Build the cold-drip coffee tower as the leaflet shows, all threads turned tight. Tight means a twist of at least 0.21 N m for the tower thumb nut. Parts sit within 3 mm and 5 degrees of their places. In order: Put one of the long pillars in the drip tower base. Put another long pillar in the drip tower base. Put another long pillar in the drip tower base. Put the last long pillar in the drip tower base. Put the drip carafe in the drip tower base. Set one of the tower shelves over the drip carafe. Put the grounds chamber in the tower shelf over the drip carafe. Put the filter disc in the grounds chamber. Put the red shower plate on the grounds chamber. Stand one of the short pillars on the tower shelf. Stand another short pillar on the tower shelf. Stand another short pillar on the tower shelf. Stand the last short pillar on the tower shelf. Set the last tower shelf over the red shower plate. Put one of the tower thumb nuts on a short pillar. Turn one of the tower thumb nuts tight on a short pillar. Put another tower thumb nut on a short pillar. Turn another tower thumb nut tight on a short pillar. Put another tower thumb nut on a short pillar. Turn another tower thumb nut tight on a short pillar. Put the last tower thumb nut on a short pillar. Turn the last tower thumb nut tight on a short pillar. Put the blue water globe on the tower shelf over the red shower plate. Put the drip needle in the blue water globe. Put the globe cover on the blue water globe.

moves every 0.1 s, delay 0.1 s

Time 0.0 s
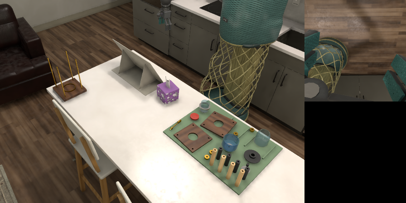C543 R530757753500600500459500591112e554641856

hold
R500499500500506501500
R498499500501514502500
R497498500502525502500
R496497500503535503500
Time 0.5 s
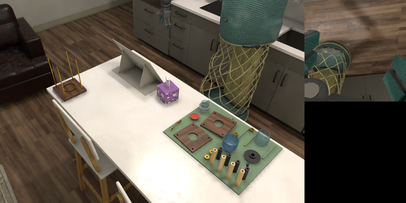C543 R529757754498600501473498596112e555639855

R496496500503541504500
R496495500503543505500
R496496501503543505500e510474471
R495496501503543505500
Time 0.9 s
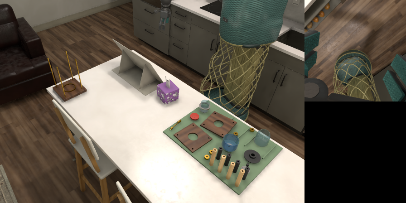C543 R527755754495600508535494593112e557630846

R495496500503544504500
R495496500503544504500
R495496501503543505500e510481468
R496496500503543504500e510482468
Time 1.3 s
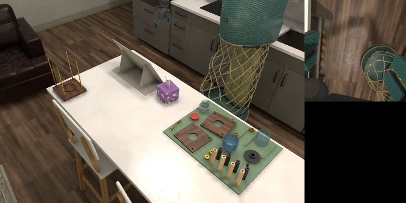C543 R525754754496599516586495550112e561621834

R497495500504543503500
R496496501504543501500
R495497501503543499500
R496497501503543497500e499500485
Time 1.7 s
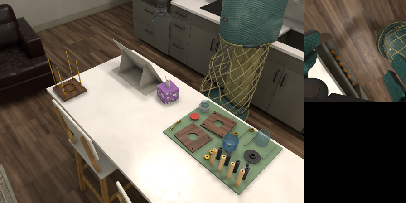C543 R523752755506598521599497486112e564615821

R497497500503543495500
R497496499503543495500e490510507
R496496499503543495500e484520526
R495498501503543495500e481529541
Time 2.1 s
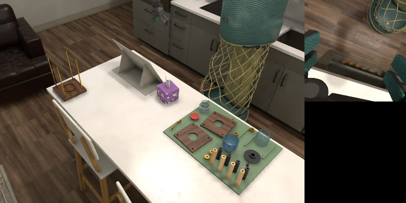C543 R522750754525596516568495427112e562617819

R496498502503543495500e481535550
R496497501503543495500e486531548
R497496499502543495500e491530547
R497497498502544495500e495528545
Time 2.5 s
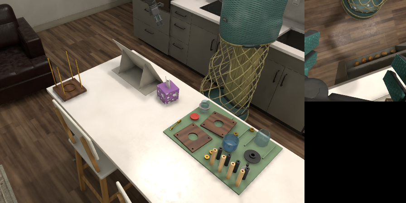C543 R519749755537593499508496400112e555630838

R496497500501544495500e500526545
R494496500499543495500e504524547
R494496500497543496500e510515542
R494496500496544497500e515512541
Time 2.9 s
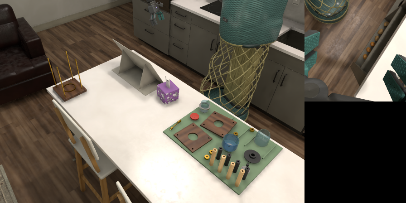C543 R517748755534590475444498417112e555641858

R494495498496544498500e519504536
R494495499495543499500e522489523
R493495500495543499500e525473508
R493495500495544498500e526460491
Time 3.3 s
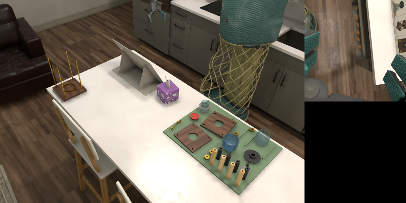C543 R514746755511587452404496471112e563641872

R492494499496543498500
R490492500496541499500
R481486503497533500500e521458464
R464476506498519500500e509485488
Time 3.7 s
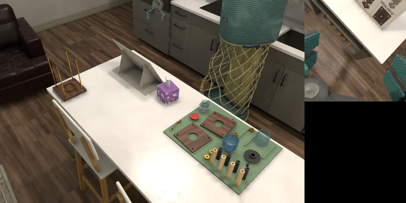C543 R509743755481584448406499533112e574620862

R453470508499507500500
R453471509
R462476505500500500500
R475482501
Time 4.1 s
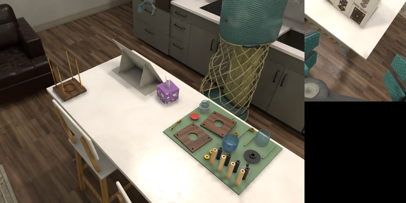C543 R490731759476583450410500544112e576619861

R487488500
R495495500
hold
R500500500
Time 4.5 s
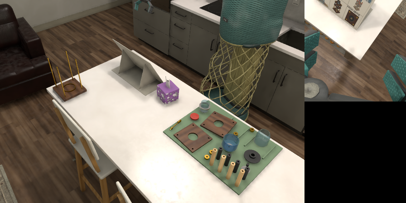C543 R485727759475583450410500544112e574621863

hold
hold
hold
R502499499
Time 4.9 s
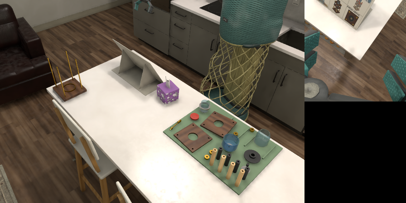C543 R485727759475583450410500544112e574621863

hold
hold
hold
R500500499 B502500500
R500500499 B507500502
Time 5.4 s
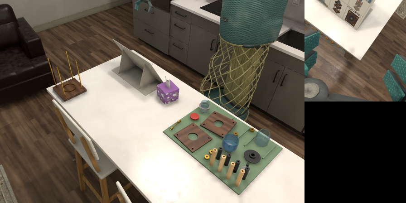C543 R485727759475583450410500544112e574621863

B516500505
B525500508
B533500510
B540500513
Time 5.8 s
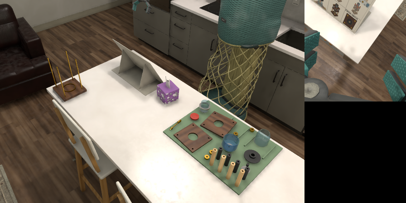C543 R479727753476583449410500543112e567621858

B547501515
B553501517
B558501516
B562501517
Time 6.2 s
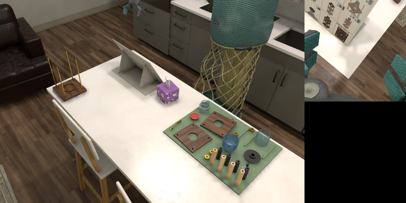C543 R462727735478583448408500539112e544621844

B564501519
B565501520
R501499498 B565501520
B564501519
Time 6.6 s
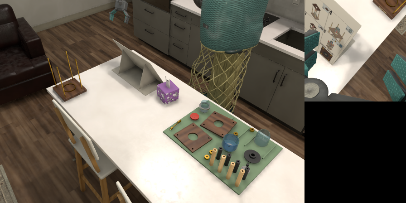C543 R438727710481583447406500533112e515621823

R501500500 B561501518
B557501517
B552501516
R502498500 B546501514
